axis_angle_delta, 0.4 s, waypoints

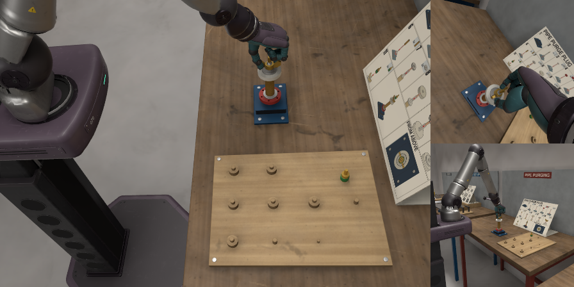R 528 182 1010, -1 0 -100, 91 42 -1, 14, tips 15 26 125, 15 68 126, 7 43 74, -10 40 66, -21 39 60. Base. Camera 519 -558 1689, -13 59 -80, 99 5 -13

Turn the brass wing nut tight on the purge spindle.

position: 0.0 0.0 -0.3; rotation: -0.02 -0.02 -1.00 25.6; gripper: 1.4; thumb: 0.0 0.0 0.0; index: 0.1 0.0 0.0; middle: 0.0 0.0 0.0; ring: 0.0 0.0 0.0; little: 0.0 0.0 0.1
base: 0.0 0.0 0.0
